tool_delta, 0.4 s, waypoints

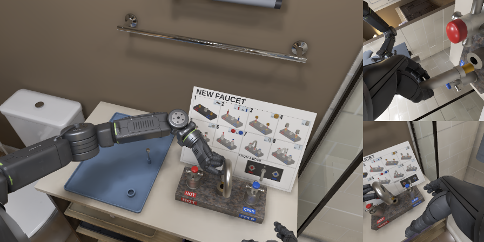R 191 625 240, -44 65 61, 88 18 44, 81, tips 13 -10 103, 18 89 104, 3 90 105, -11 90 102, -24 88 86. L 141 699 474, 92 37 -11, 11 0 99, 18, tips 13 -20 105, 20 -51 105, 5 -51 104, -9 -36 47, -18 -35 42. Base. Camera 885, 1 72 69, 100 -1 0

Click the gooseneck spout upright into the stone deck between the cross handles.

R500500500500501500500 L501489499499501499486t503482495i498510496m500509496r500500500l501501501 B500500500
